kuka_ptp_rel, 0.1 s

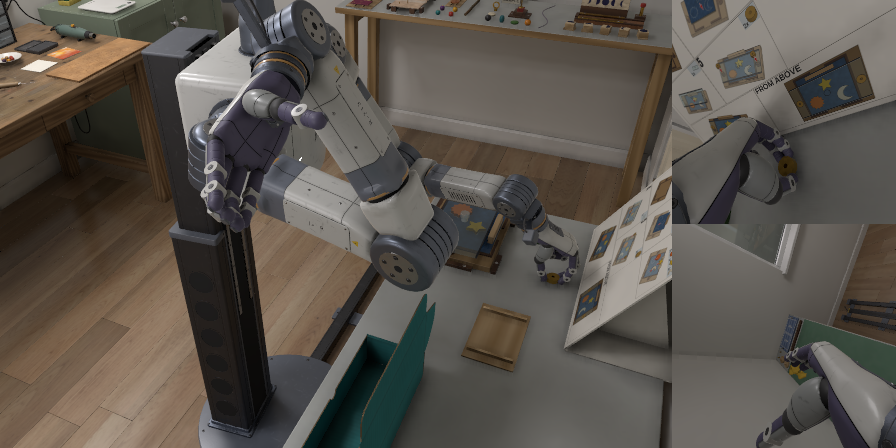R joints 79 13 14 131 108 107 -96, 301 -533 644, 66 -75 5, -62 -58 -53, 96, tips 15 -12 123, 21 106 124, 4 106 125, -13 107 122, -28 104 102. L joints 27 13 -30 87 -1 -76 43, 621 152 16, 0 0 -100, -97 -23 0, 21, tips 15 -29 124, 24 -64 125, 6 -66 125, -10 -40 62, -21 -39 56. Torso joints 720. Base. Camera 524 -985 940, -27 76 -59, 95 31 -3

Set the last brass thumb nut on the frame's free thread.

L: GRIP(5.7)
L: SET_ring({ring_x 0.0, ring_y 0.1, ring_z -1.1})
